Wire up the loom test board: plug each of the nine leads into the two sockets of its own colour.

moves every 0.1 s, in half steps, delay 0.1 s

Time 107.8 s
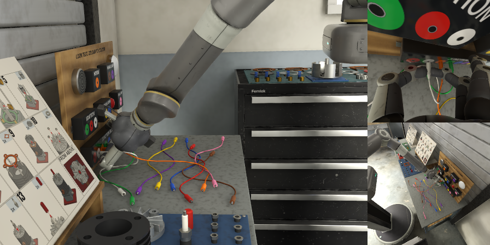C514 R444589520439564547521457588003t500486656i530600674m500512659r470601674e544477447

R478496504
R476494506m500466475r500497501
R472492506
R470492506t500520487i500499500r500497501
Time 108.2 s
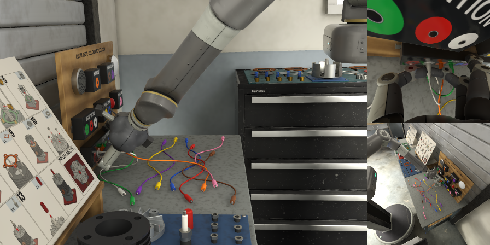C514 R443590520439564546521457588003t500486656i530595676m500512658r470597675e544478447

R474492504
R484492502
R494492502
R498494500
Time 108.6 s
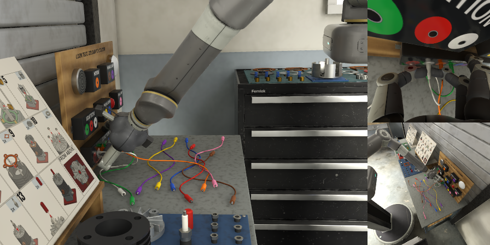C514 R443590520439564546521457588003t500486656i530594676m500512658r470595676e544477447

R500494502
R500494502
R500496502
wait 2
R500500500500500500500
